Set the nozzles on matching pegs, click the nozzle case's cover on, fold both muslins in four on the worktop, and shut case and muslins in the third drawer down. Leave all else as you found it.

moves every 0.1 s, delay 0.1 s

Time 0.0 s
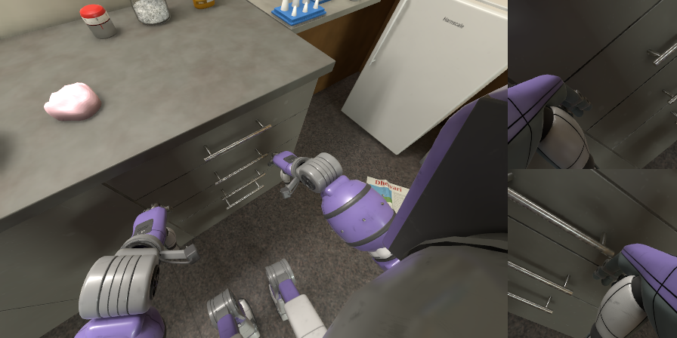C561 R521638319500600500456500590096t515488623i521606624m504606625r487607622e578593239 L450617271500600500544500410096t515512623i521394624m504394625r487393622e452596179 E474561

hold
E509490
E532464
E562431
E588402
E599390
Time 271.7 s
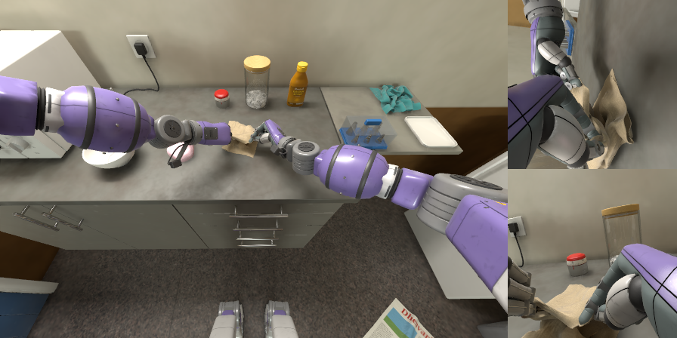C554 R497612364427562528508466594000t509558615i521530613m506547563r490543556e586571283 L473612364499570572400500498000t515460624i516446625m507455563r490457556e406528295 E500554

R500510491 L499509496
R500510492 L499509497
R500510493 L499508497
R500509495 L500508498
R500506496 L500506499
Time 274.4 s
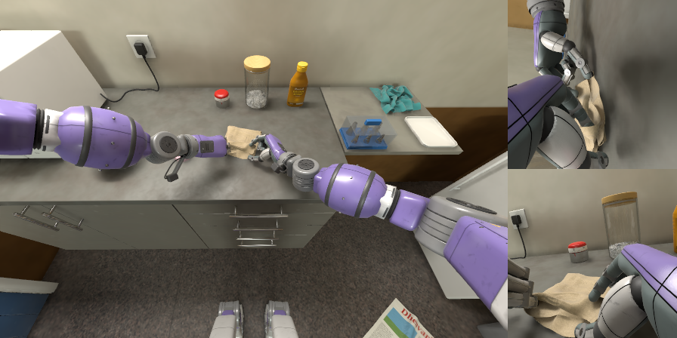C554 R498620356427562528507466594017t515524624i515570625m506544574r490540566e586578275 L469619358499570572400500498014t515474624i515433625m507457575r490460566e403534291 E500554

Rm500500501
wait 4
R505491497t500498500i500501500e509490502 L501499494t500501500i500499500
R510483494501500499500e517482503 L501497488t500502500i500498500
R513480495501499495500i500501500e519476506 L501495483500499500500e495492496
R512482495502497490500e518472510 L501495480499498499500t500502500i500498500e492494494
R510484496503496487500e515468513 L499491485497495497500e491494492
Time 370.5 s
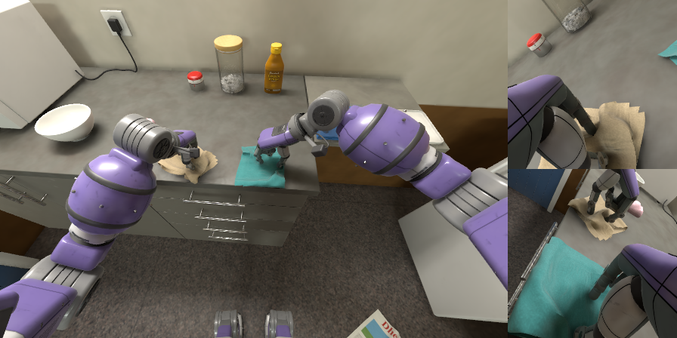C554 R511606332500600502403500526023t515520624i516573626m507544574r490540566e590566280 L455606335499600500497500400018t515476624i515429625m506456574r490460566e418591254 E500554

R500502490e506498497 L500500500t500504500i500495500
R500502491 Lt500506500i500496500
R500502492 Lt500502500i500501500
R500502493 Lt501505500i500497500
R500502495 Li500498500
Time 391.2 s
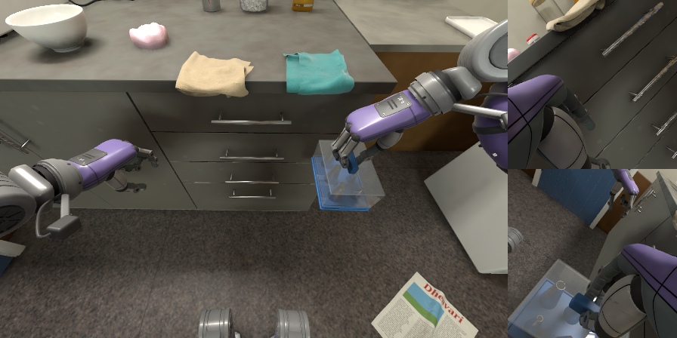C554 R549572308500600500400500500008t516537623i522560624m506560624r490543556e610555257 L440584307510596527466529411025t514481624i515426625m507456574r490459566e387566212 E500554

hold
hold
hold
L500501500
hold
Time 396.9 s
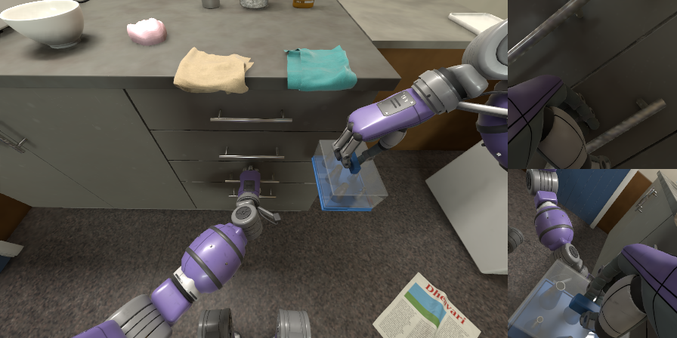C554 R549571307500600500400500500008t515537623i522560624m506560624r490543556e610556257 L499644340500585552499552415035t515478624i521428625m504428625r488428621e450601237 E500554

L500506503t499500500i500501500
Lt500495499i500502500
Lt500502501i500499501
L500500500
Lt500498500i500504500m500504500r500504500
Lt500495500i500506500
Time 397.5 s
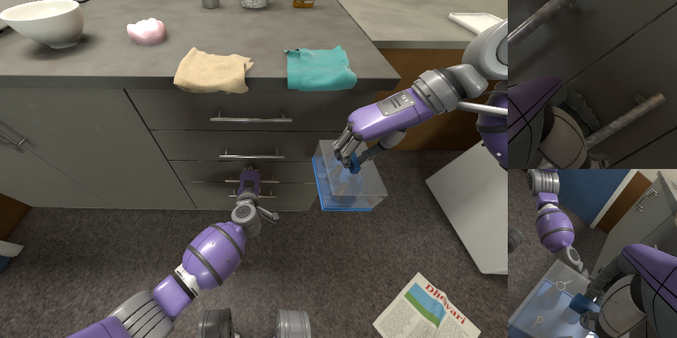C554 R549571307500600500400500500008t515537623i522560624m506560624r490543556e610556257 L499646341501585552499552415033t515477624i521429626m504428625r488428621e450600239 E500554

Li500506500m500504501r500504500
Lt500496500i500505500m500504500r500504500
Lt500496500i500506500m500504500r500504500
Lt500496500i500506500m500505500r500504500
Lt500496500i500506500m500505500r500504500
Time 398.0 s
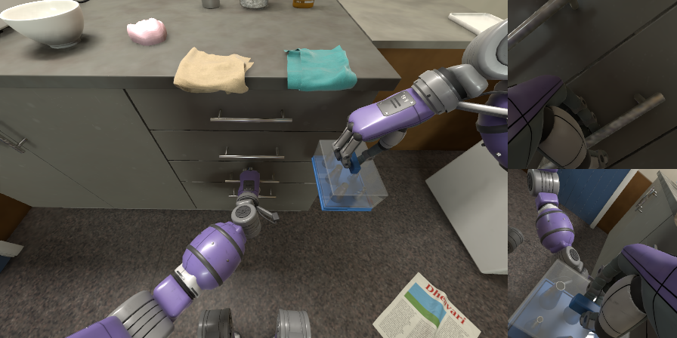C554 R549571307500600500400500500008t515537623i522560624m506560624r490543556e610556257 L499646341501585552499552415020t515471624i521437626m504435625r488434621e450600239 E500554

Lt500496500i500506500m500505500r500504500
Lt500496500i500501499m500505500r500504500
Lt500496500m500505500r500504500
Lt500496500i500500499m500503500r500505500
Lt500496500m500500499r500499500
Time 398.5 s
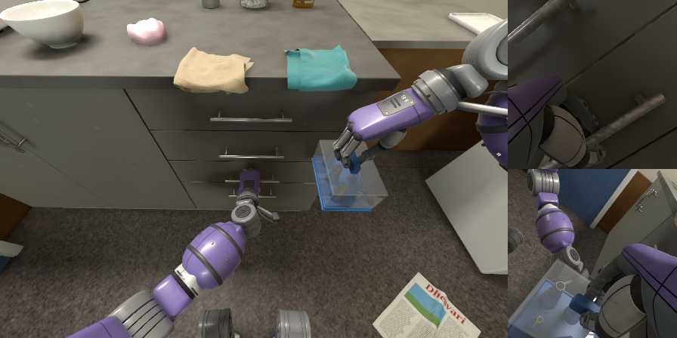C554 R549571307500600500400500500008t515537623i522560624m506560624r490543556e610556257 L499646341501585552499552415008t515464624i521441625m504441626r488440622e450600239 E500554

Lt499496500m500499499r500499500
Lt500491497i500505498m500505498r500503499
Lt503473487i499517493m500512496r500505498
Lt507458472i498527486m501517492r501508497
Lt508455468i498529485m501517491r501509496
Li498528485m501516491
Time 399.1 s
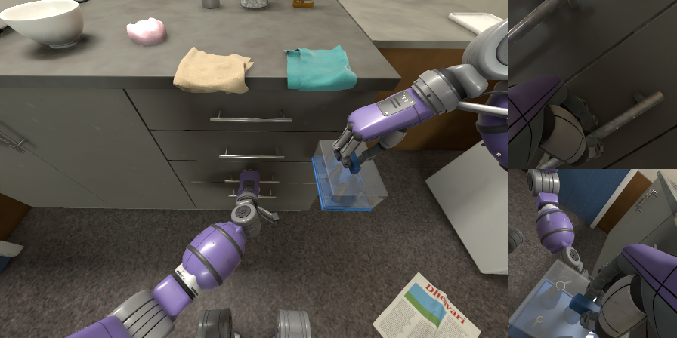C554 R549571307500600500400500500008t515537623i522560624m506560624r490543556e610556257 L499647341500586552499552414000t516458623i521443625m504444625r488440622e450600239 E500554

L501494499t506461472i498528484r501510496
L501491498t507461472i498526486m503512494r501505498
L501491495r501505498
L501491493
L501491490
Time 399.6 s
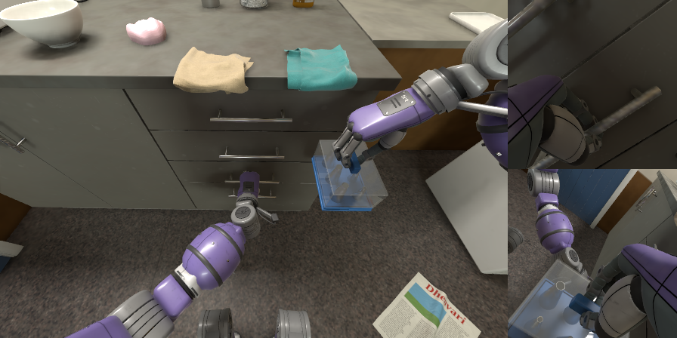C554 R549571307500600500400500500008t515537623i522560624m506560624r490543556e610556257 L499648340501586551498551414000t516453621i521445624m501448624r487442621e450600238 E500554

L501491487
L501491484
L501491482501500499500
L501491481500500499500
L501491480e492501486
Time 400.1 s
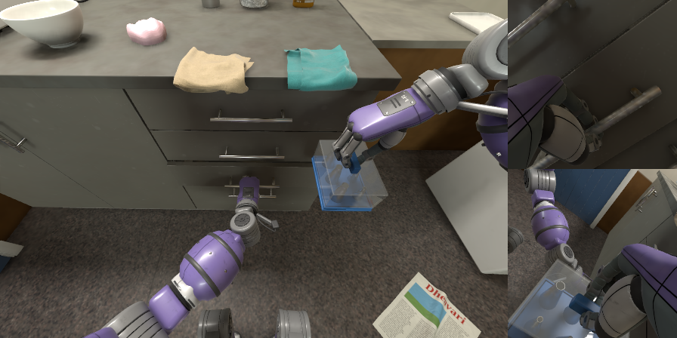C554 R549571307500600500400500500008t515537623i522560624m506560624r490543556e610556257 L499648334501586551498551414000t516453621i521445624m502448624r487442621e449601233 E500554

L501491479500499500500
L500491476499499500500
L500491474498499500500
L501491474498500500500
L501491476499500500500
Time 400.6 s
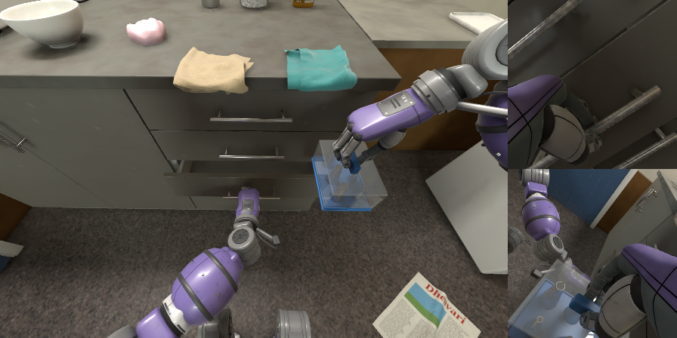C554 R549571307500600500400500500008t515537623i522560624m506560624r490543556e610556257 L499648321501588547498547412000t516453621i521445624m502449624r488442621e445602223 E500554

L501491478499500500500
L501491481499499500500
L501491485499499499500
L501491490
hold
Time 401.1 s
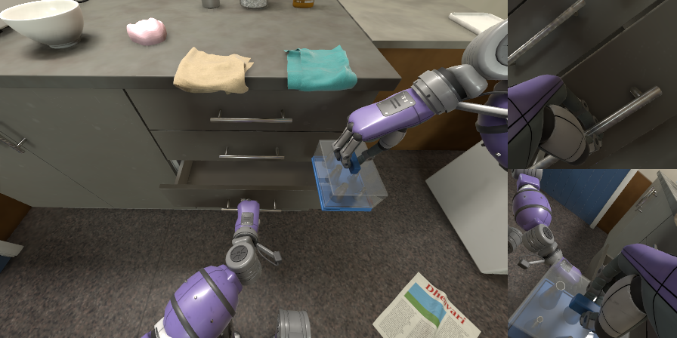C554 R549571307500600500400500500008t515537623i522560624m506560624r490543556e610556257 L499648312501590544499544410000t516454621i521445624m502449624r488442621e444601217 E500554

hold
hold
L501493497t506464475i498523488m503509494e497500501
L501495495500500500500t505467478i498521489m503508495r501504499e497500499
L501497490499500501500t505469480i498520490m503507495e498499494
L501498484498500500500t504471482i498519491m501507496r500504499
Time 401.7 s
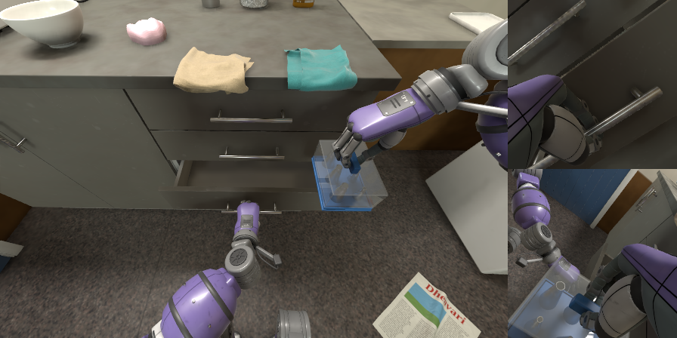C554 R549571307500600500400500500008t515537623i522560624m506560624r490543556e610556257 L499648310501590544499544410000t516454622i522445624m503449624r488443621e442601216 E500554

L501499477497500500500t504472484i498518491
Rt504531484i498482492 L501500472496500500500t503473484m500507496
L500500469495500501500t504474485
L499499467494499501500i503520491
L499499465494499501500e493495480
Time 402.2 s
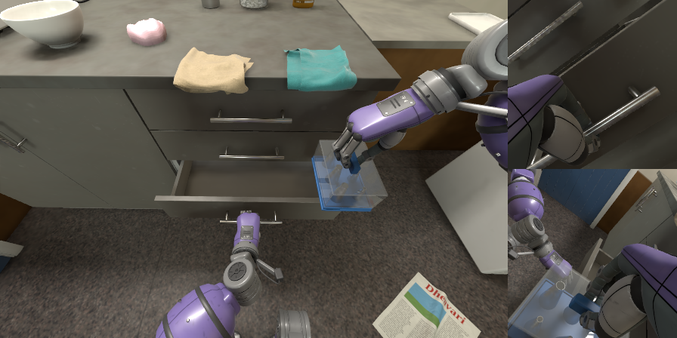C554 R549571307500600500400500500008t516537623i523560624m506560624r490543556e610556257 L499649300501592539498539408000t514453621i516444624m504449624r487443621e441600210 E500554

L499499465494500500500t505475487i502519492
L500499465494500500500r501504498
L500499466494500501500t504476487
L499499466494500501500i502520491
L498499466494500501500
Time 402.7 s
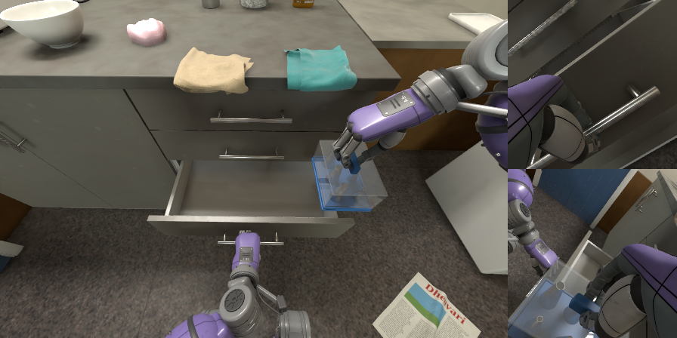C554 R549571307500600500400500500008t516537623i523560624m506560624r490543556e610556257 L499649284501595530499530405000t515453621i516444624m504448624r488443621e438598200 E500554

L499499467494500500500
L500499469494500500500i496518492m501507497r500503499e495493484
L501499472494500501500e496494487
L501499475495500501500
L502499478495501500500
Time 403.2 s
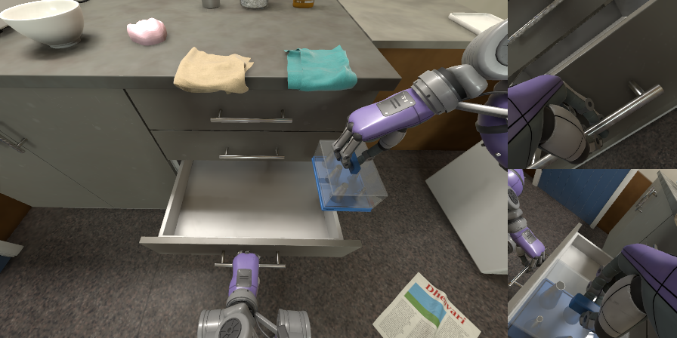C554 R549571307500600500400500500008t516537623i523560624m506560624r490543556e610556257 L498649269500598521499521402000t518453622i529447624m505451623r488445621e436594191 E500554

L502499481496501500500
L502499486497501500500
L502499489
Lt502475486i491517492m500504498r500503499
hold
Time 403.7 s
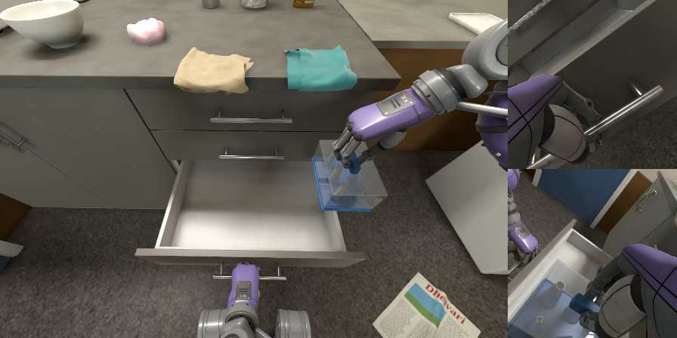C554 R549571307500600500400500500008t516537623i523560624m506560624r490543556e610556257 L498649262501599516500516401000t518453622i528447624m505451623r488444621e435592187 E500554

hold
Lt504475486i493519491
Lt503481490i494516493m500504498
L500500497t501493497i498505498m500501499r500501500
L499500498t501501500i501500500m500499500r500499500
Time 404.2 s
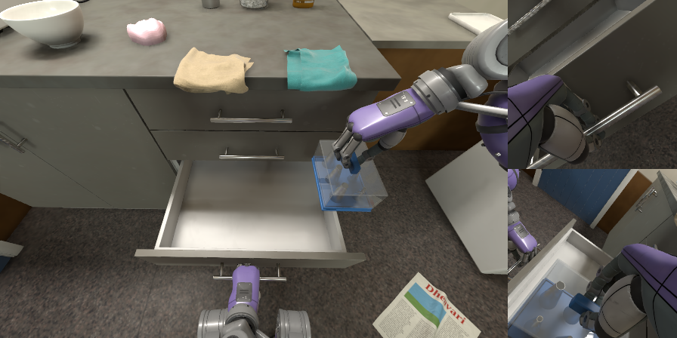C554 R549571307500600500400500500008t516537623i523560624m506560624r490543556e610556257 L498649262501599516499516401000t516453621i525446625m504450624r488444621e435592187 E500554

Lt500501500i501499500r500498500
Lt500502500i502499500m500498500r500498500
L500500498t500502500i501499499m500497500r500497500
Lt499508501i500495500m500491500r500494500
Lt499515502i498488500m500484501r500489500
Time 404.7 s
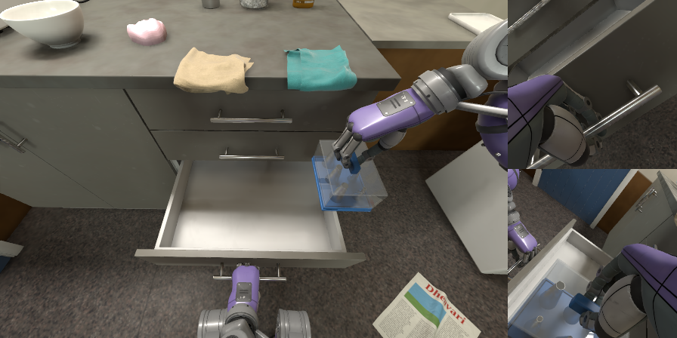C554 R549571307500600500400500500008t516537623i523560624m506560624r490543556e610556257 L498649262501599515499515401000t517456622i527442625m504447624r488441621e435592187 E500554

Lt499515502i496487500m500485501r500492500
Li496494500m500487501r500496500
Lt500505501i496500500m499490501
Lt500503501
Lm499495501
